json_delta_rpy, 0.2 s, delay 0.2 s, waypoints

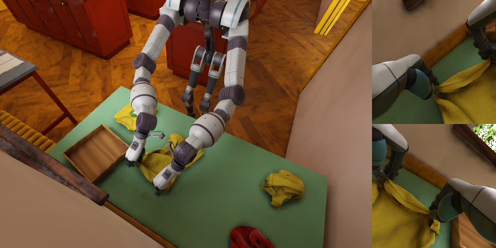R 993 76 62, 15 -1 -99, 99 -8 15, 0, tips 20 43 154, 29 62 154, 6 61 154. L 1033 258 61, 15 -4 -99, -97 21 -15, 0, tips 22 -43 154, 31 -64 155, 6 -63 154. Base. Camera 1206 466 974, -51 -26 -82, -48 88 2

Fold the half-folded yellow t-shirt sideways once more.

{"right": {"position": {"x": 12.2, "y": -2.8, "z": -23.0}, "rotation": {"roll": 0.1, "pitch": 0.0, "yaw": -0.8}, "thumb": {"thumb_x": 2.4, "thumb_y": 20.5, "thumb_z": -6.2}, "index": {"index_x": -0.4, "index_y": -8.9, "index_z": -4.0}, "middle": {"middle_x": 0.2, "middle_y": -3.7, "middle_z": -1.9}}, "left": {"position": {"x": 12.7, "y": -3.4, "z": -23.3}, "rotation": {"roll": 0.4, "pitch": 0.2, "yaw": 0.5}, "thumb": {"thumb_x": 0.7, "thumb_y": -16.6, "thumb_z": -5.2}, "index": {"index_x": -1.2, "index_y": 9.6, "index_z": -3.7}, "middle": {"middle_x": 0.3, "middle_y": 3.1, "middle_z": -1.3}}, "base": {"forward": 0.9, "left": -0.3, "turn_left": 0.0}}
